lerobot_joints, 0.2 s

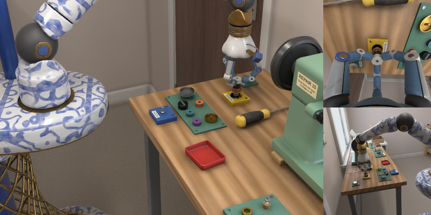R joints -26 49 -47 80 37 67 165, 606 -16 62, 1 0 -100, -98 18 -1, 22, tips 0 -19 133, 16 9 133, -17 10 134. Torso joints 498. Base. Camera 306 -1210 738, 6 85 -53, 100 -8 -3
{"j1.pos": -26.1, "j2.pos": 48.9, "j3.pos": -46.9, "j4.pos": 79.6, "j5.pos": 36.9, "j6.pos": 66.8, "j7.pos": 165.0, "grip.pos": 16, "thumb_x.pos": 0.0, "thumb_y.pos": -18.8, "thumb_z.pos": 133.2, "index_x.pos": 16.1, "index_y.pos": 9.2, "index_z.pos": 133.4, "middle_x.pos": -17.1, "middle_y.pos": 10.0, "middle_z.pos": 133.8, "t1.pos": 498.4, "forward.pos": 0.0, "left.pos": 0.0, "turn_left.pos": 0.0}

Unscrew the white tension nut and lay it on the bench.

{"j1.pos": -26.1, "j2.pos": 48.9, "j3.pos": -46.9, "j4.pos": 79.6, "j5.pos": 36.9, "j6.pos": 66.8, "j7.pos": 165.0, "grip.pos": 4, "thumb_x.pos": 0.0, "thumb_y.pos": -13.7, "thumb_z.pos": 128.7, "index_x.pos": 8.0, "index_y.pos": 4.7, "index_z.pos": 126.4, "middle_x.pos": -7.8, "middle_y.pos": 4.1, "middle_z.pos": 126.6, "t1.pos": 498.4, "forward.pos": 0.0, "left.pos": 0.0, "turn_left.pos": 0.0}
